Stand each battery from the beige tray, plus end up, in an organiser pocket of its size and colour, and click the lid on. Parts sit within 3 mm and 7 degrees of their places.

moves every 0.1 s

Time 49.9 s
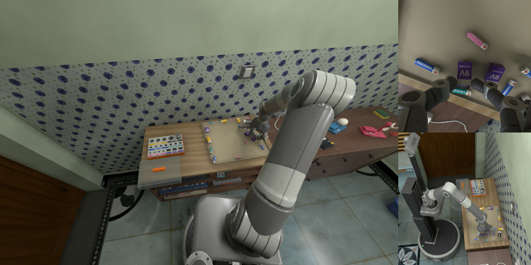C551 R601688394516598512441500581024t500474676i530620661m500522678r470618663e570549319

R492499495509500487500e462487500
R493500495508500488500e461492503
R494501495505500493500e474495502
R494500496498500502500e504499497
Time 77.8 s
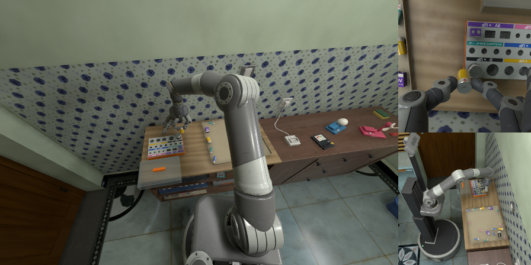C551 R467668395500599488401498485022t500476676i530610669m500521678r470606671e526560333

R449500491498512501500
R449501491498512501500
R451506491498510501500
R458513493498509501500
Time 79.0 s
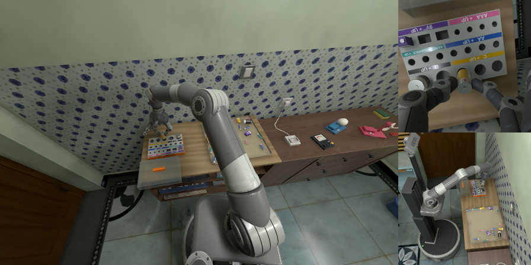C551 R438676390495599484400496507022t500476676i530610669m500521678r470606671e509573337

R500507499504500500500i500502498r500501499
R500508499504500500500m500496498r500503498
R500507500503500500500i500499500m500496499
R501506500t500502499i500499500r500503498
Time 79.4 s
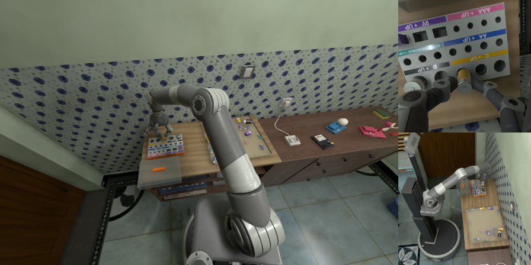C551 R438679390495599489400496507022t500476676i530611667m500521678r470608669e509572337

R501504500501500500500r500503498
R501503502i500502499
R500502503r500502499
R500503502
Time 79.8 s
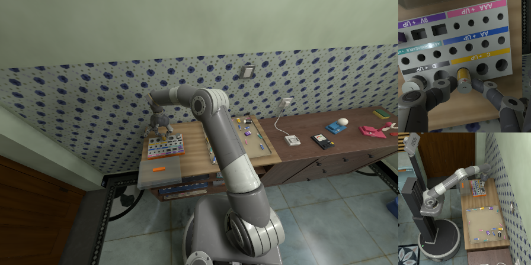C551 R438681390495599490400496507022t500476676i530612667m500521678r470611667e509572337

R500504500
R500503497
R500502494
R500503494i500501499r500501499
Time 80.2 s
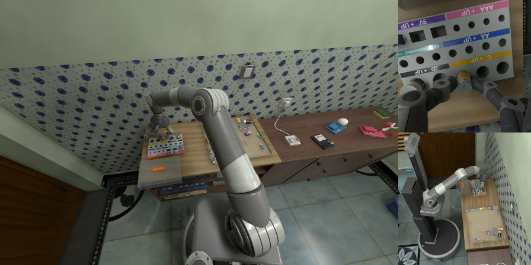C551 R438683389495599490400496507022t500476676i530612667m500521678r470612667e509572337

R500504496
R500505498
R500507499
R500505500
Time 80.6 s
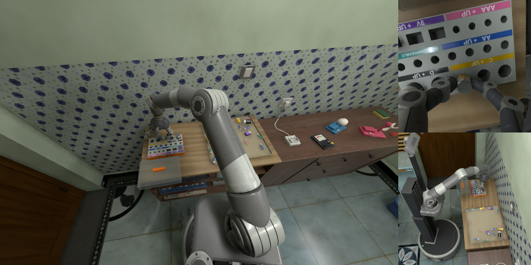C551 R438685388495599490400496507022t500476676i530613666m500521678r470613666e508573337

hold
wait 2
R500500500
hold
hold
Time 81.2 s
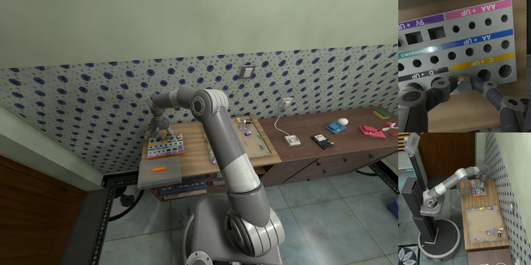C551 R438686388495599490400496507022t500476676i530613666m500521678r470613666e508573337

R501500499
hold
hold
hold
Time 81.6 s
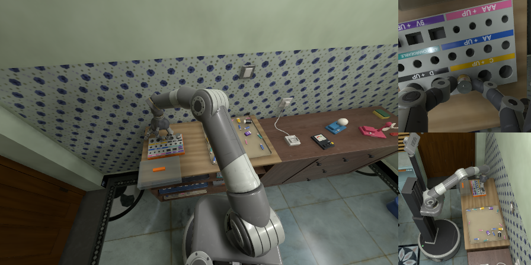C551 R438686388495599490400496507022t500476676i530613666m500521678r470613666e508573337

R500500500t500501500m500498500
Rt500500501m500499500
Rt500498500m500501500
Rm500502500
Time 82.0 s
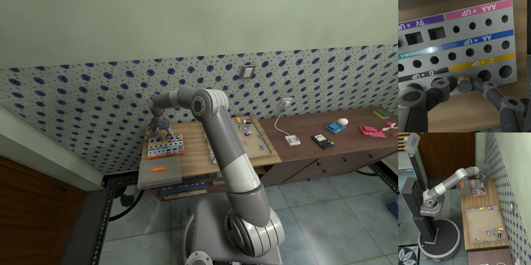C551 R438686388495599490400496507025t500474676i530613666m500522679r470613666e508573337

hold
hold
R500494500
R500483500
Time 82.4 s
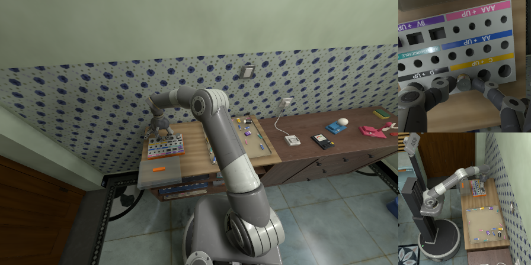C551 R438684388495599490400496507027t500474676i530613666m500523679r470613666e509573337

R509476500501504499500i500501499m500501500r500501499
R523476500502510499500i500505497r500505497
R534481500503514499500t500493500i500508494m500508499r500508494
R540489500504517499500t500487500i500508494m500514499r500508494
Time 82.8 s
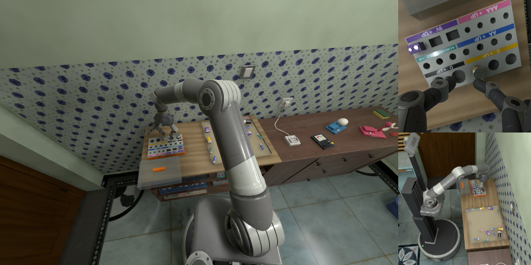C551 R449675388495600495403497523034t500471676i530619662m500528678r470619662e514562332

R541496500504517498500i500506495m500512500r500506495
R540497499504517497500r500504496
R540498499504518497500i500502498r500503498
R540499500503518497500m500501500
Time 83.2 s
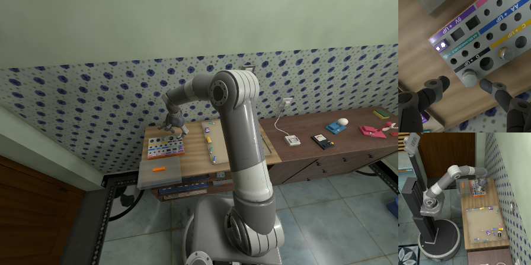C551 R467674388498600502413497549053t500461676i530624658m500537678r470624657e522552325

R541500501503517497500t500499500i500501499
R540502501503517497500
R540503499503517496500e509490491
R540504500503517496500
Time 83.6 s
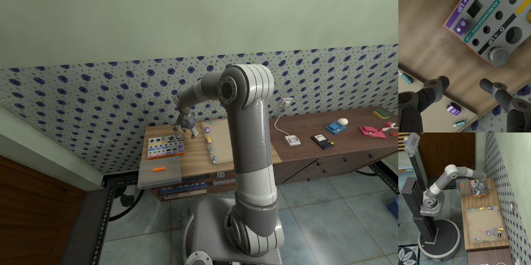C551 R482674389503600506426498568054t500461676i530624657m500537678r470625657e526546320

R541505501503517496500
R540506500502517496500
R540508500502518495500
R540508501502518495500
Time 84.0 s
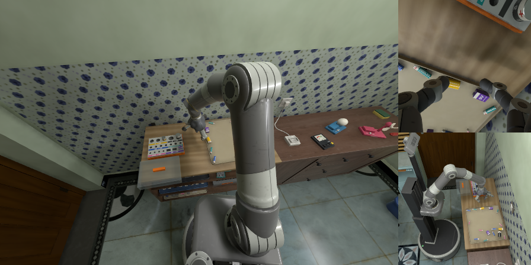C551 R503678389512599508451499587054t500461676i530624657m500537678r470624657e528544318

R539509500501517495500
R538511501501516495500
R529515501501512496500
R515518500501506498500
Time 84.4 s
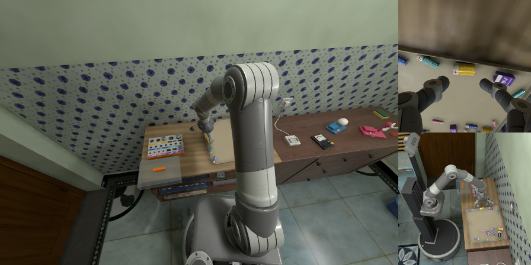C551 R517684389519598506470500595054t500461676i530624657m500537678r470624657e528545319

R505515499500502499500
R501507500
hold
hold
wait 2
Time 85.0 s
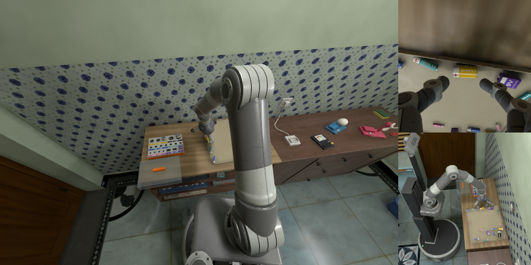C551 R518686389520598506471500596054t500461676i530624657m500537678r470624657e528547321

R500508500
R500515501
R500515501
R499510500
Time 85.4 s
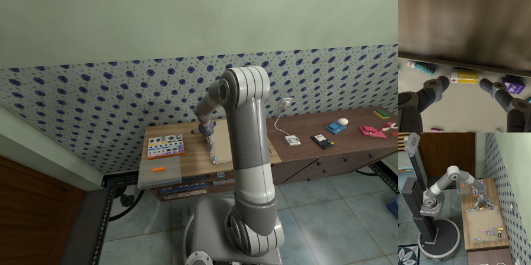C551 R518691389520598506471500596054t500461676i530624657m500537678r470624657e527550324

R500508499
R500507500
hold
R500501500
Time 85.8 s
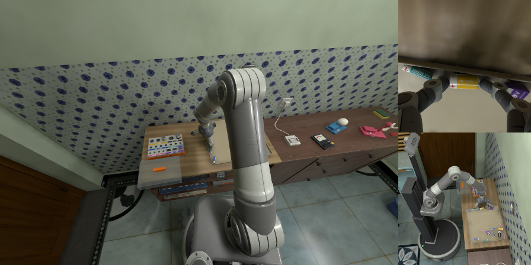C551 R518694389520598506471500596053t500461676i530624657m500537678r470624657e526551325

Rt500504500m500496500
Rt500505500m500495500
Rm500495500
Rt500499500m500495500
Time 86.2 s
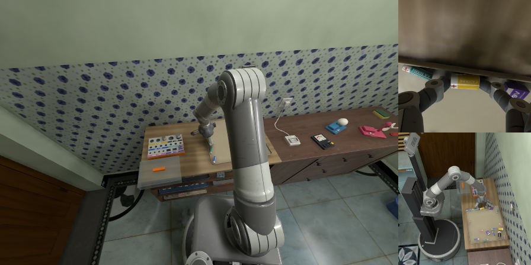C551 R518694389520598506471500596048t500463676i530624657m500535678r470624657e526551325

Rt500502500i500498502m500495499r500499501
Ri500494505m500496499r500496503
Rt500504500i500493506m500496499r500496504
Rt500504499r500495504
Ri500495504r500494505
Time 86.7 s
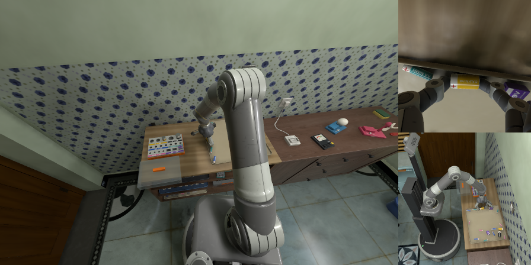C551 R518694389520598506471500596047t500464676i530618662m500533678r470620661e526551325

Rt500503499r500495503
Rr500496503
R501498501i500498501r500497502
R504490504
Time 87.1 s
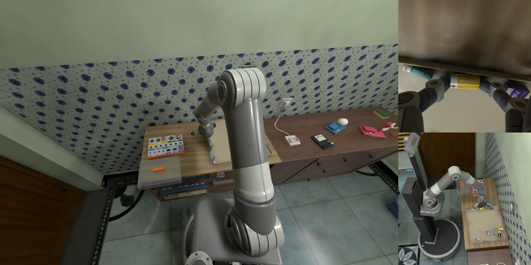C551 R518694389520598506471500596047t500464676i530614665m500533678r470615665e526551325

R508481508
R516477517
R522480524
R518498520
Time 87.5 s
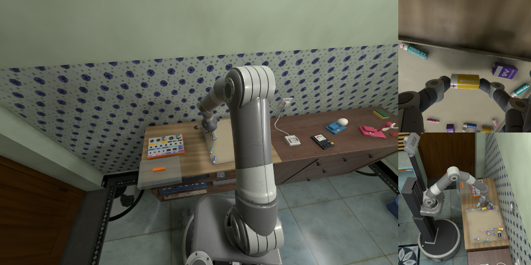C551 R524685396520598506470500596047t500464676i530614665m500533678r470614666e531549324

R511516512
R504519506
R501514501
R500510499
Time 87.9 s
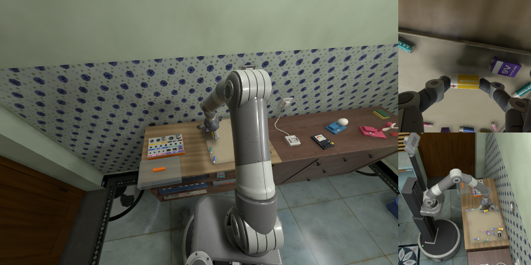C551 R527692400520598505471501596047t500464676i530614665m500534678r470614666e531554329

R500508499
hold
R501501500
hold
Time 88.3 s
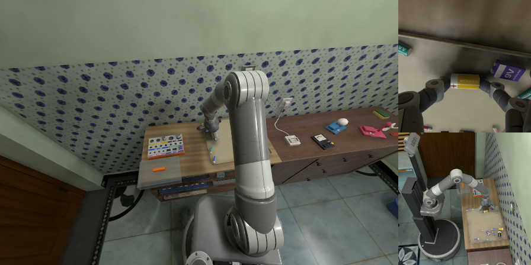C551 R527694400520598506471500596047t500464676i530614665m500534678r470614666e531555330

hold
Rt500502500i500499501m500497499
Rt500501500i500499500m500499500
Rt500499500i500500499m500501500
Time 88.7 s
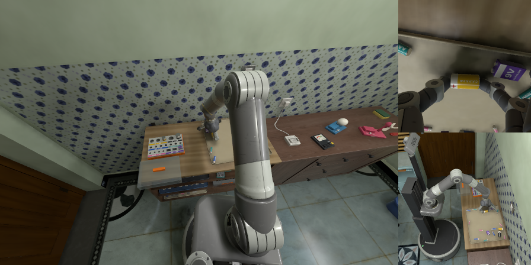C551 R527694399520598506471500596047t500463676i530613666m500534678r470614666e531555330

Rt500498500i500501499m500502500
Rt500497500m500503500
Rt500497500
Rt500498500i500503498m500502500r500504497
Rt500499500i500507495r500507495
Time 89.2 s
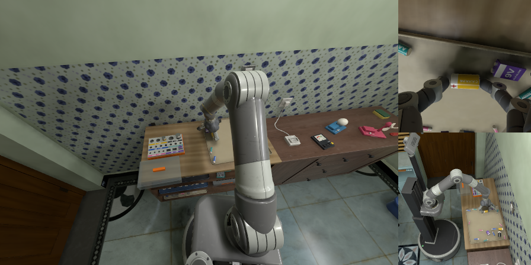C551 R527694399520598506471500596053t500461676i530615664m500537678r470614665e531555330

R500498500i500507495r500508493
R500489500500501500500i500507495r500507495
R500480500500502500500
R500480499500508501500i500502498r500503497
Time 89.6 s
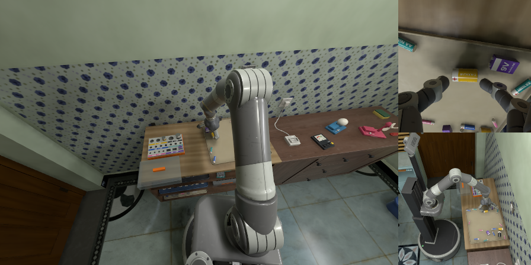C551 R527688400520598506473500596054t500460676i530624658m500538678r470623658e531552328

R500488499500515502500t500504500i500501499m500495500
R501494500500518503500t500512500m500488500
R501498499499518503500t500503500i500499500m500495499r500500501
R501499498499518502500t500502500i500500499m500497500r500501500
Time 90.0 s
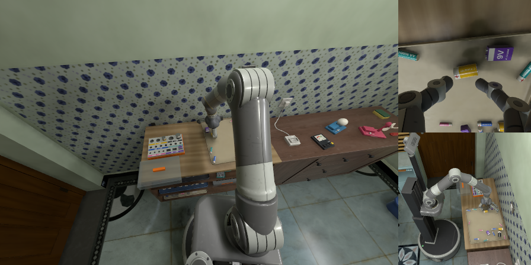C551 R527686399517599501497500600039t500467676i530624658m500530678r470624657e532552327

R501499499500518502500t500502500i500501499m500499500
R500498499501518502500t500505499i500500501m500493499r500498502
R501498498500518503500t500503500i500501500m500497500r500499500
R501499499500518503500m500497499
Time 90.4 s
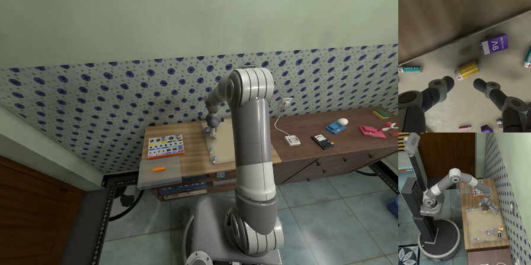C551 R528685398513599496528500596034t500469676i530625657m500526678r470622659e532552327

R501499499501518502500t500505499i500498502m500493498r500499501
R500499498501518502500t500501500i500499500m500499500r500504497
R501498498501517502500t500504499i500498501m500495499r500503497
R502499498501517502500t500501500i500501498m500503501r500504497
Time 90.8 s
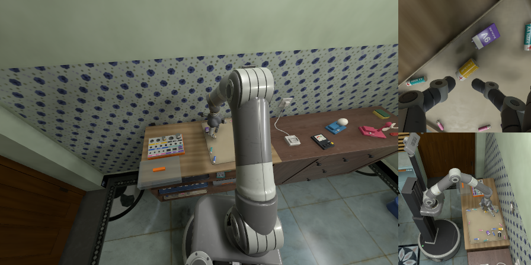C551 R528685398509599495553500585027t500472675i530619662m500522677r470621660e532552327

R501499498501518502500t500503500i500503497m500497500r500502498
R500499498502518502500t500500501i500508493m500503501r500504497
R501499498502518502500
R501499498502518502500i500505496
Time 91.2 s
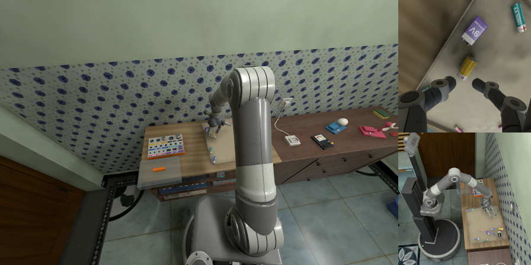C551 R528684397504600496575500566028t500472676i530625657m500524678r470625657e532550326

R501499498502518502500
R500499498502517502500
R500499498502517501500
R501499498502517501500
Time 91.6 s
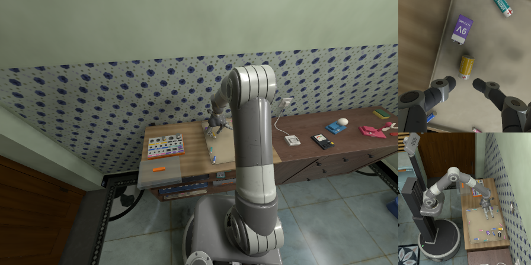C551 R528684396501600498588500547029t500472676i530625657m500525678r470624658e531549324

R500500498502516501500e501497496
R500505498501512501500
R501509499501506500500
R500507500
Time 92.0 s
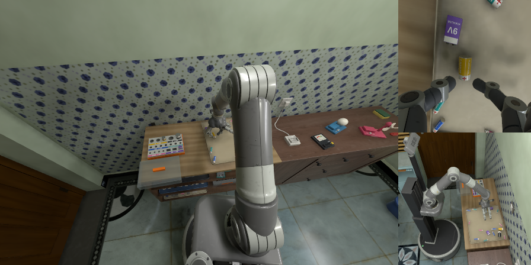C551 R528686395500600500595500530029t500472676i530625657m500525678r470624658e531549324

R500503500500501500500
hold
hold
R500507501
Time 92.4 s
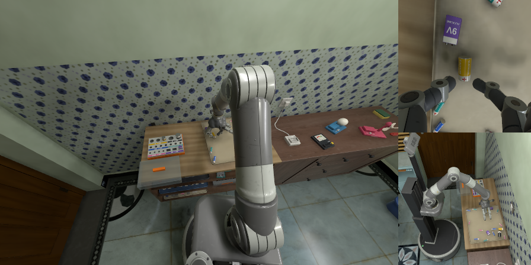C551 R528687396500600500596500529029t500472676i530625657m500525678r470624658e531549324

R500514501500499500500
R500514501
R500510501
R500508500
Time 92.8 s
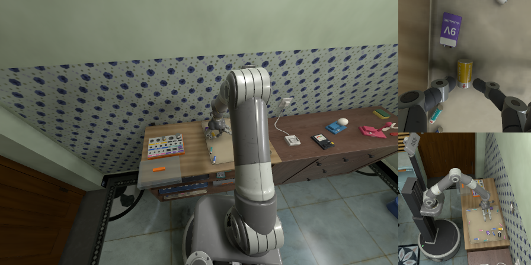C551 R528693396500600500595500530029t500472676i530625657m500525678r470624658e531552327

R500507500
hold
R501501500
Rt500505500m500497501
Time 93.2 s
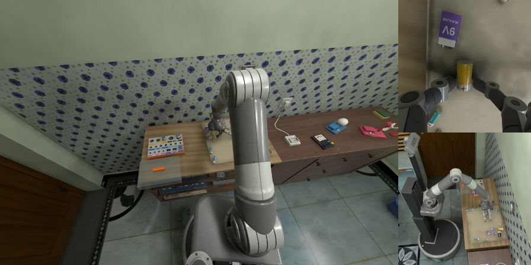C551 R528694396500600500595500530029t500472676i530625657m500525678r470624658e531553328

Rt500506500m500496501
Rt500506500m500495500
Rt500502500m500494500
Rt500502499i500498501m500496498r500500499
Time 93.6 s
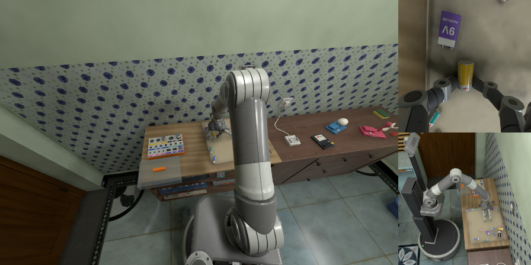C551 R529694396500600500595500530023t500476677i530625657m500522679r470624658e531553328

Ri500497503r500499501
R499500500i500495504r500498501
R499497500m500497499
R500493501i500498502r500499500
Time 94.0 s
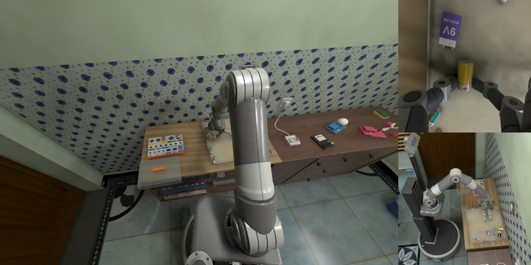C551 R528693396500600500595500530023t500476676i530616664m500522678r470620660e531553328

R500490501r500497502
R500489501
R500489502499500500500
R499491504497500499500
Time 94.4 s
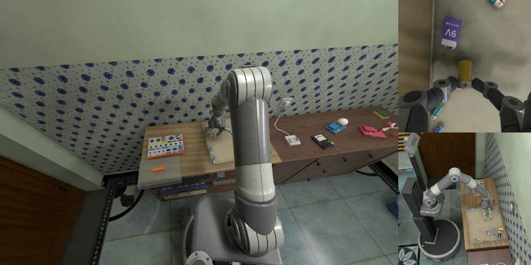C551 R528689397500600499595500530023t500476676i530620662m500522678r470618662e531551326

R498495506491500497500
R497498509486500496500
R497499510483500495500
R498499509483500494500
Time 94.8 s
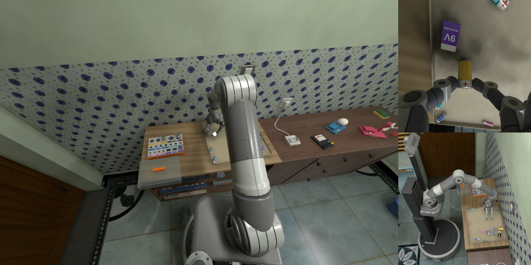C551 R527687400507597478596500530023t500476676i530620662m500522678r470618662e527560334

R497499509484500495500
R497500509486500496500
R497502508497500499500
R498501506509500503500
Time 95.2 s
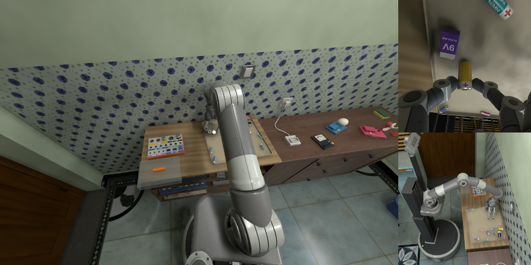C551 R526688403511593465596500530022t500476676i530620661m500522678r470618662e524573341

R498499503516500505500
R499501504518500506500
R499501504519500506500
R500500501518500505500
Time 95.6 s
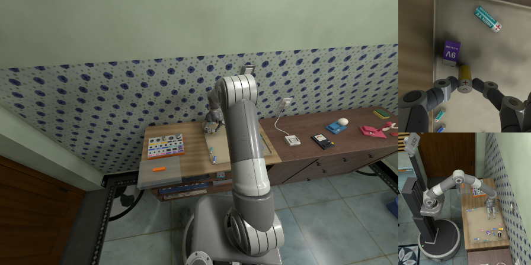C551 R526688406503599490595500530022t500476676i530620661m500522678r470618662e528560334

R500499499511500503500
hold
hold
hold
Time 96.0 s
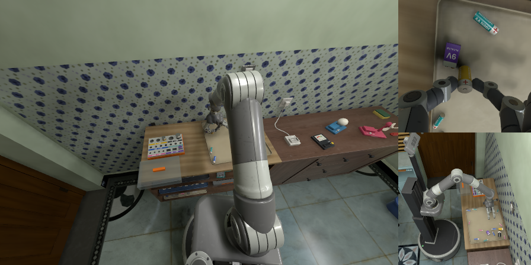C551 R525688406500600499595500530022t500476676i530620661m500522678r470618662e529555330

Rt500503499m500495499r500499501
R500497500t500504499i500499501m500494498r500497503
R499486500i500497502m500493498r500495504
R495474499500501500500i500496503r500493505
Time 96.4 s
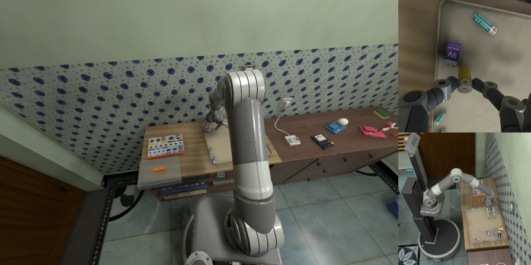C551 R525684406500600499595500530022t500477676i530617663m500522678r470614665e529554329

R480471495500502500500i500497503r500493505
R464476492499503500500i500494504r500493504
R453482491498504499500i500496503r500495503
R451488491497505499500i500499501
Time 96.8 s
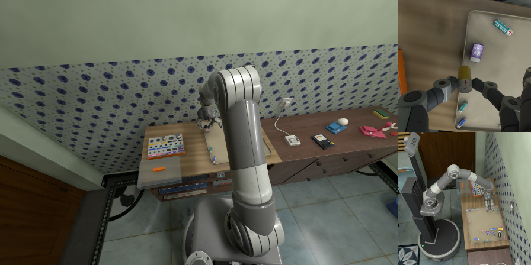C551 R509674402501600498597500524022t500477676i530609669m500522678r470607670e523550323

R451490490497505499500
R451491489498505499500
R450491490498505500500
R450492490498505500500
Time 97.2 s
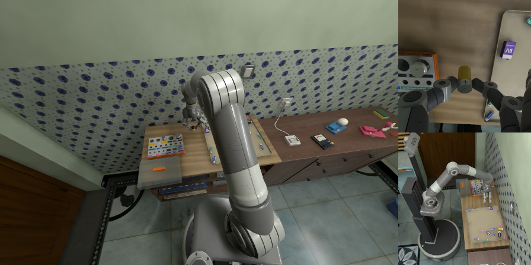C551 R490671399502600495598499517022t500477676i530613667m500522678r470606670e513551321

R450494490498505500500
R450495489497505500500e481509500
R450495490497505500500e481511501
R450497490498504500500e479512500
